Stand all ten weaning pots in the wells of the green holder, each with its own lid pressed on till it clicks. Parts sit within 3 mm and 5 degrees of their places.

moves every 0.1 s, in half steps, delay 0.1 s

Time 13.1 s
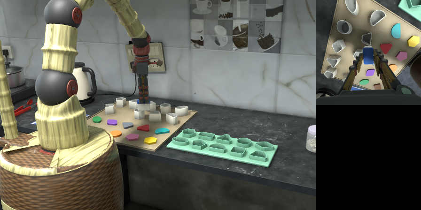C521 R482644659499600501497501400036e447506587

R602498411498520498500
R602498411498520498500
R603496413498520498500
R603498413498520498500
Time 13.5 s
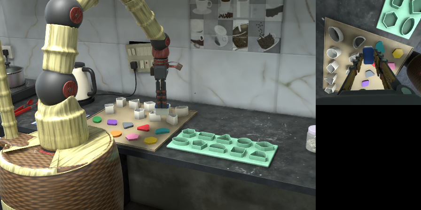C521 R504644640499600501482501402036e456505578

R602498411500522498500
R602498411500522498500
R601498413498520498500
R597498417498520498500
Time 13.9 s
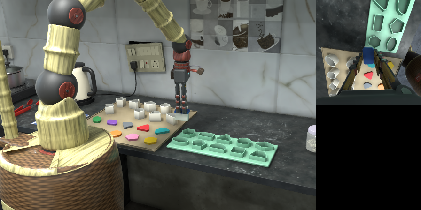C521 R525645621499600501467501406036e467505569

R588500426498520498500
R575504437498518498500
R554514451498514498500
R537518467500510498500
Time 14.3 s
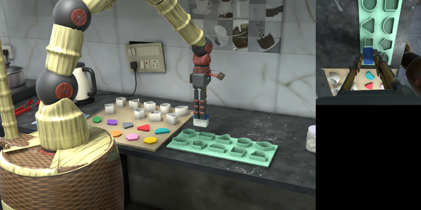C521 R542646608499600500455500411036e475508564

R518520482500506498500
R507518493
R500514498
R498508498
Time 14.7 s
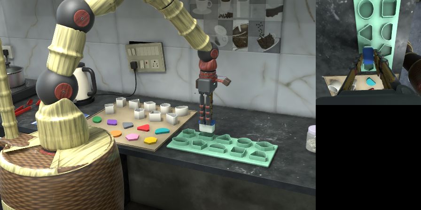C521 R545651605500600500453500412036e478511564

hold
hold
hold
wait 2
R494496501
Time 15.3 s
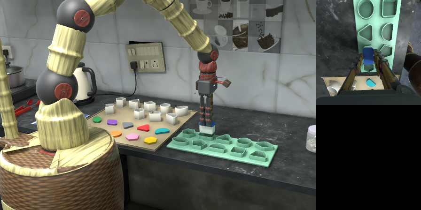C521 R545651605500600500453500412036e479511564

hold
R496496500
hold
hold
hold
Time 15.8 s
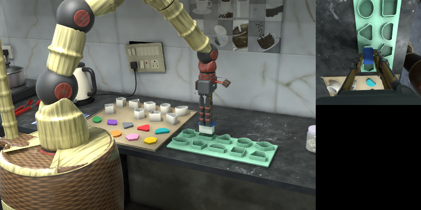C521 R544651605500600500453500412036e478511564

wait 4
R496498500
R496500502500502500500
R494502505
R496504504
R496512500
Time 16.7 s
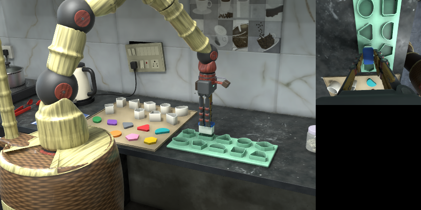C521 R544652606500600500452500412036e479512565

R496518498
R498524498
R498522500
R496518500
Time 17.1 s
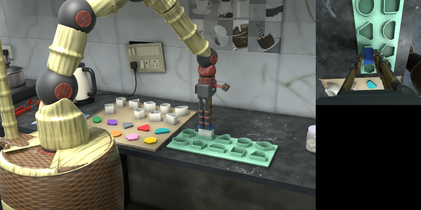C521 R544657606500600500452500412036e481515566

R496508500
R496504498
hold
hold
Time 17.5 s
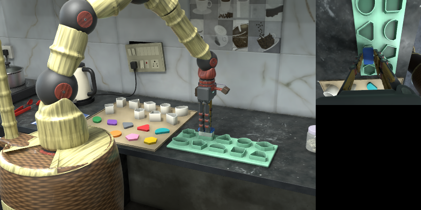C521 R544659606500600500452500412036e481515566

R496500498500500500519
R496498498
hold
hold
hold
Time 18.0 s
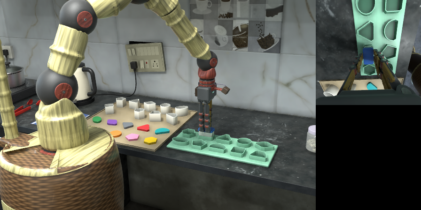C521 R544659606500600500452500412039e481515566

R498494498
hold
hold
hold
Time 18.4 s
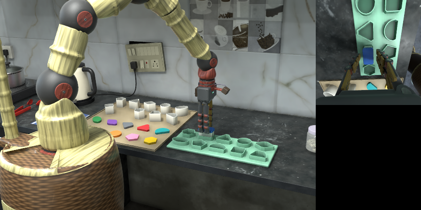C521 R544659606500600500452500412055e481515566

R492488503500498500500
R481478508500494500500
R458466520500484500500
R433464532500472500500
R408470544500464500500
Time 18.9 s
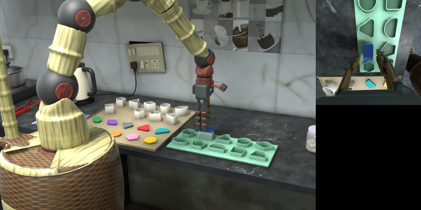C521 R538654609500600501459500409055e475510567

R388486552500460500500
R383504557500458500500
R385518556500458502500
R396530549500458502500
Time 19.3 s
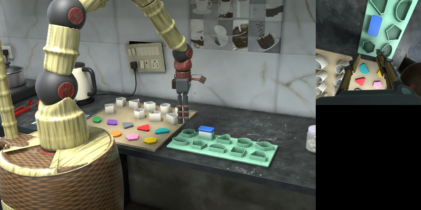C521 R515653621501600500488500401055e463507573

R409536542500460502500
R433534532502468502500
R454530520502478502500
R475522508502486502500
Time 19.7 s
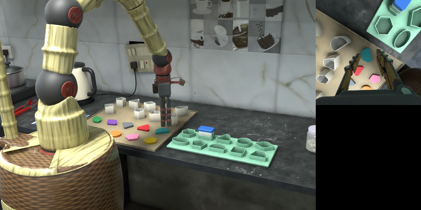C521 R498661630501600500514500401055e457509579

R488514503
R496506500500498502500
hold
hold
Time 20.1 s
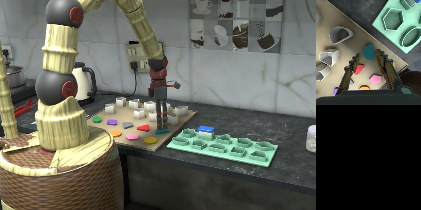C521 R495664631500600500519500402055e458511581

hold
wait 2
R502496496
hold
R502498496
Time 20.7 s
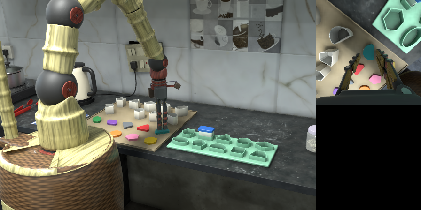C521 R496664631500600500519500402055e458511581

hold
hold
R502502498
R502508498
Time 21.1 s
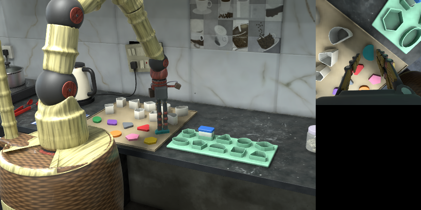C521 R496664631500600500519500402055e458511581

R502516498
R502520498
R500518498
R500510498
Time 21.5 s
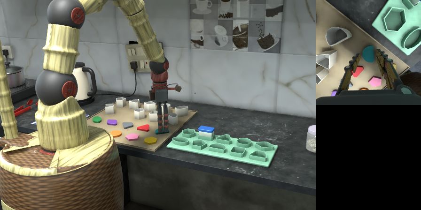C521 R496668630499600500519500402055e460514583

R500502498
hold
hold
hold
